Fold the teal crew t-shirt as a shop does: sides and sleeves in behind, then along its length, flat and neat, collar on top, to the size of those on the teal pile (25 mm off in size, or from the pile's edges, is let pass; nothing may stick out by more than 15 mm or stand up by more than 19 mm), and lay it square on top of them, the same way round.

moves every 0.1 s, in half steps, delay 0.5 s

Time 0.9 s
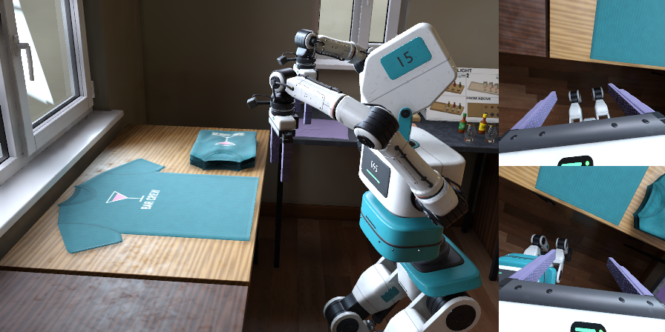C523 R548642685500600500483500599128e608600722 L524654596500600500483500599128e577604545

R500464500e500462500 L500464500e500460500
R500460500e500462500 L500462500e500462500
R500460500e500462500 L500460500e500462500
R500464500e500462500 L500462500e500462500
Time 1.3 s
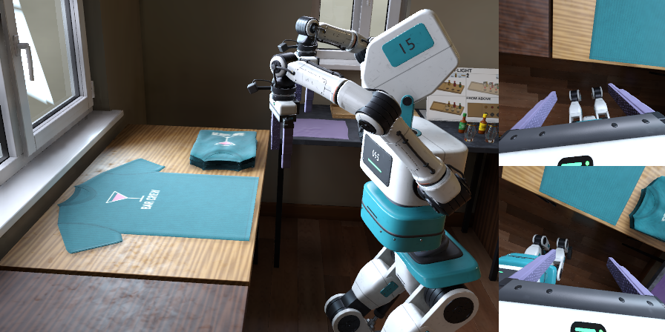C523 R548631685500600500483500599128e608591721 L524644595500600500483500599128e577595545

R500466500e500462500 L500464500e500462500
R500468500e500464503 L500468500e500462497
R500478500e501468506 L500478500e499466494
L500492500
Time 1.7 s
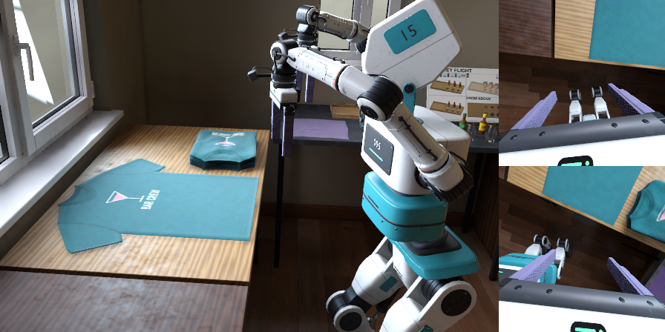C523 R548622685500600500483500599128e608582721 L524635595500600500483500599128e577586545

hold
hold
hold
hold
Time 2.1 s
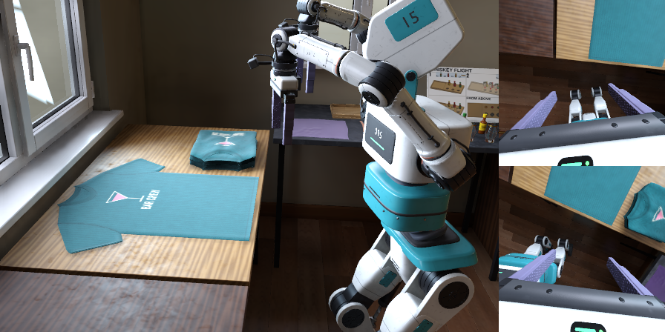C523 R548615685500600500483500599128e608573722 L524627596500600500483500599128e577577545

R500498500
B501500495
B501500487
B502500479
B503500471
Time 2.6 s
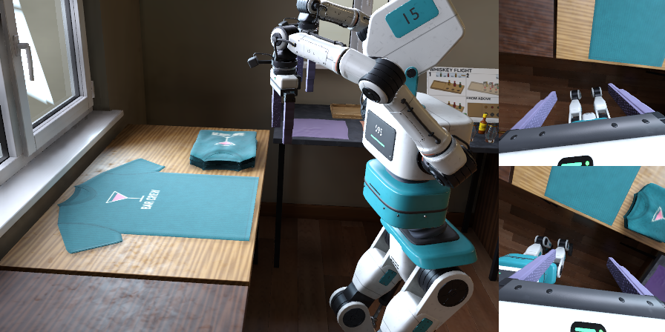C523 R548615685500600500483500599128e608572722 L524627595500600500483500599128e577575545

R502500501 B504500463
L499500502 B505500455
L500500503 B505500448
B506499443
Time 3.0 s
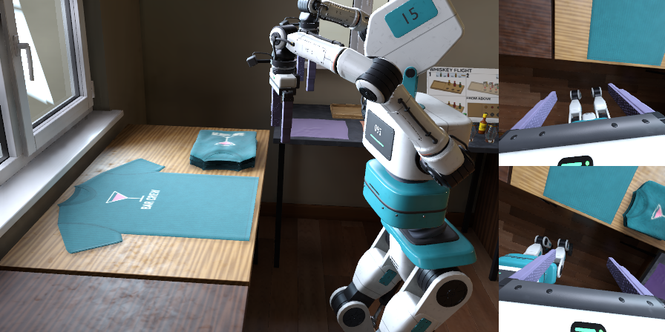C523 R549615687500600500486500599128e610572722 L523627598500600500486500599128e575575546

B506499437
B507500432
R502500501 B507500428
B508499425
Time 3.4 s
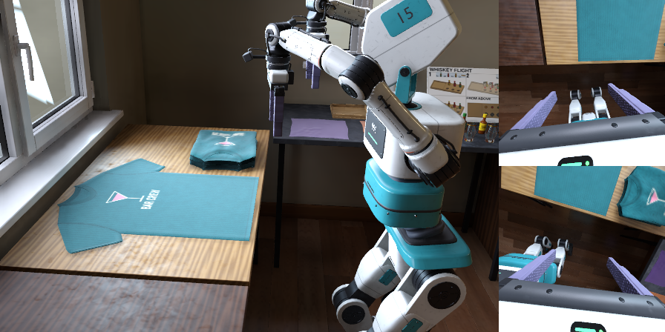C523 R557615697500600500498500600128e621572724 L520627612500600500498500600128e566575552

B508499423
L500500503 B508500421
B508500420
B508499420
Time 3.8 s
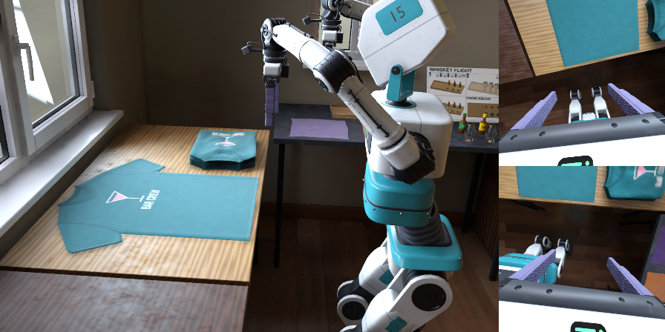C523 R572615710500600500518500598128e640572724 L519627635500600500518500598128e553575566

B508499421
B508500424
B508500427
B507499430
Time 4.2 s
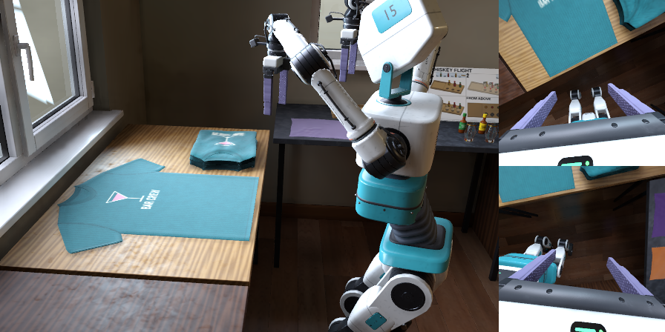C523 R594615722500600500542500591128e662572719 L523627662500600500542500591128e540575587

B507499434
B506500439
B506500446
B505500452
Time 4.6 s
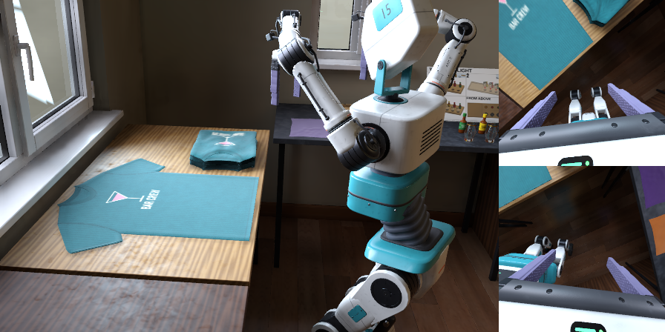C523 R617615728500600500562500578128e683572708 L534627686500600500562500578128e532575610

L498500499 B504500459
R499500502 B503500467
B503500475
B502500483
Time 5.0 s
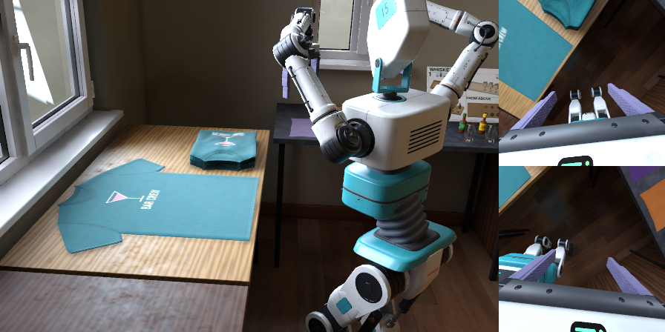C523 R637615728500600500577500564128e699572695 L548627704500600500577500564128e530575631

R497500500 L497500500 B501500491
B503500497
B511500500
B523500500
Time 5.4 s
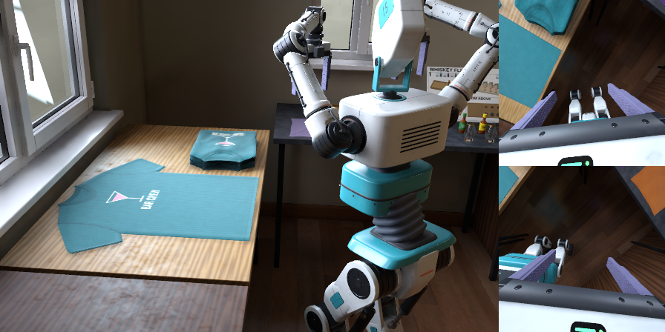C523 R649615726500600500584500554128e706572686 L557627713500600500584500555128e531575643

B536500500
B546500499
B553500499
B558500499
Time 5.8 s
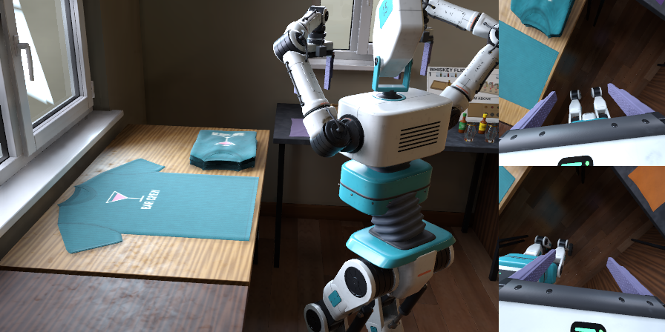C523 R651614726500600500585500552128e708572684 L559627715500600500585500552128e531575647

B562500500
B562500500
B560500499
B555500499
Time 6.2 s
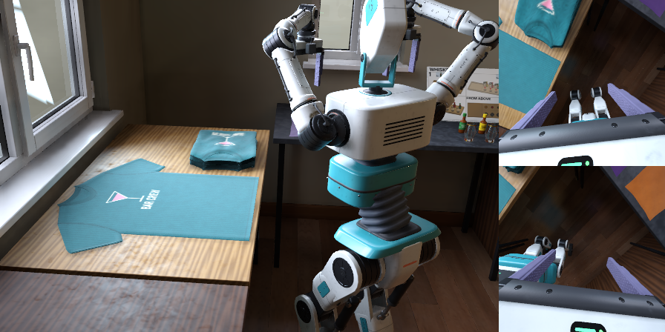C523 R642615741500600500585500552128e700572696 L550627730500600500585500552128e524575659

B549500499
B540500500
B529500500
B518500500
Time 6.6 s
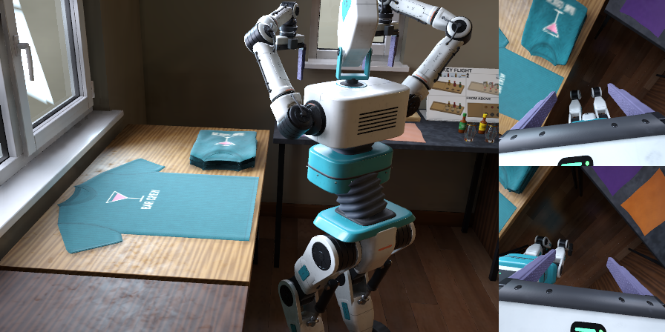C523 R627615765500600500585500552128e686572719 L535627754500600500585500552128e509575683

hold
L503498497 B500500504
B500500512
B502500520
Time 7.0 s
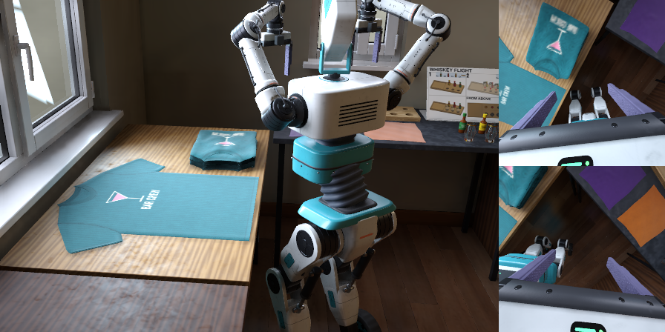C523 R616615783500600500585500552128e674571738 L524627772500600500585500552128e498575702

L496502502 B503500528
B504500535
B505500542
B505500548
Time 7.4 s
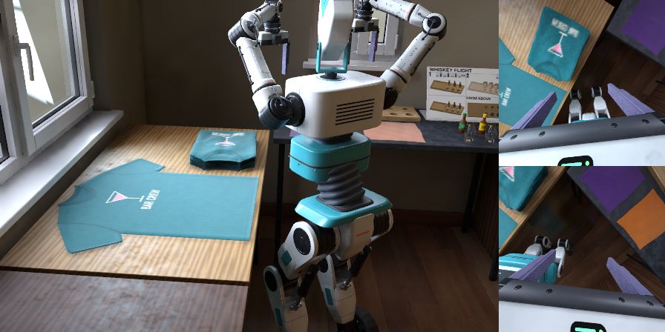C523 R614615785500600500585500553128e672571742 L523627773500600500585500553128e495575706

B506500554
R497500500 L498500499 B506500560
B506500565
B507501569
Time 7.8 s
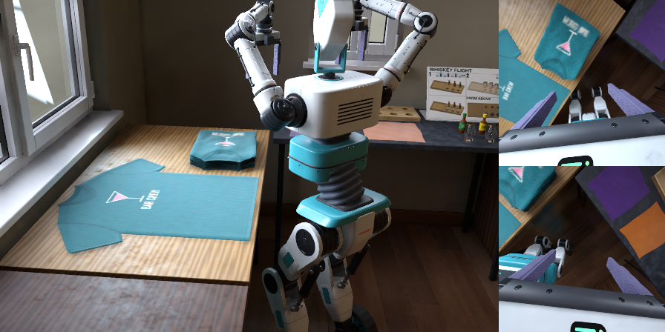C523 R603615789500600500580500561128e666572751 L513627768500600500579500561128e493575699

B508501572
B508500576
B507500578
B507501579
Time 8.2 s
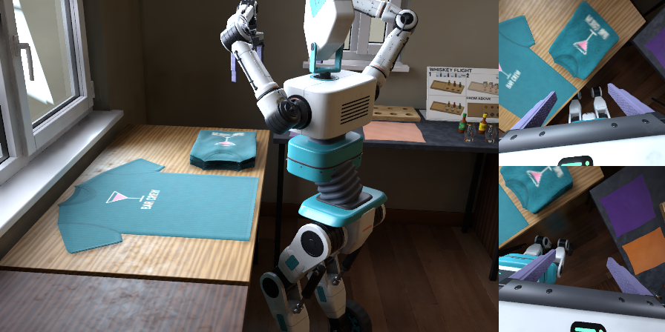C523 R582615793500600500568500574128e651571766 L497627757500600500567500574128e489575686

B508501580
B508500581
B508500580
B508501578
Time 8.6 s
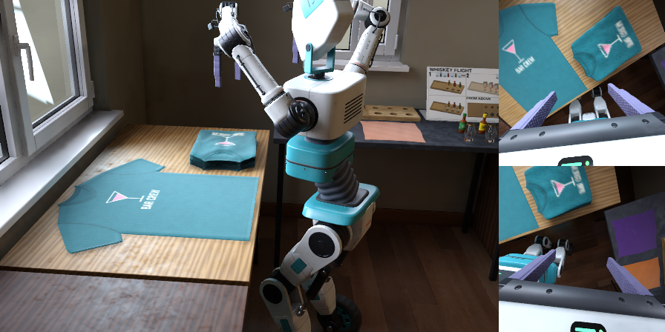C523 R554615793500600500549500587128e628571782 L479627739500600500549500587128e488575668

B508501575
B507501572
B507500569
B506500565
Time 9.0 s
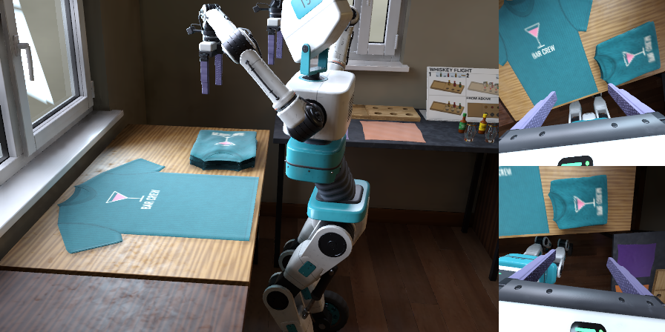C523 R524615786500600500526500597128e599571793 L466627714500600500525500597128e492575648

B506500559
B505500553
B505500548
R502500501 B504501542
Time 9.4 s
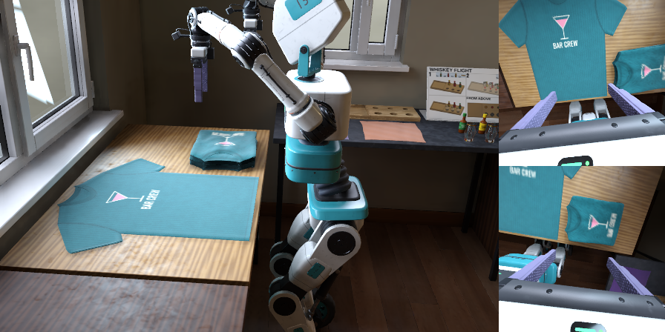C523 R499615772500600500503500600128e569571797 L459627689500600500502500600128e500575630

B503501534
R502500501 B503500526
L500500503 B502500519
B501500512
